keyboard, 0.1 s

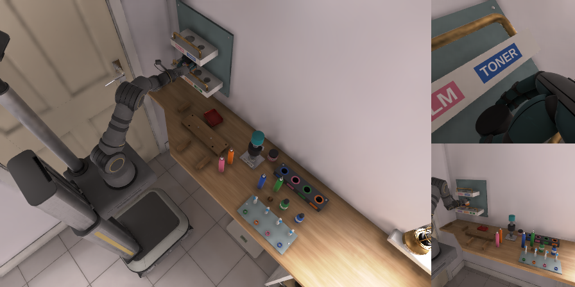R -126 910 1035, 30 10 95, 95 -13 -28, 38, tips 12 12 104, 17 62 106, 4 63 105. Base. Camera 1223, 1 86 52, 100 -1 0

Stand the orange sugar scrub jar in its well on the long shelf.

> d5 f8 w6 k2 j2 x15
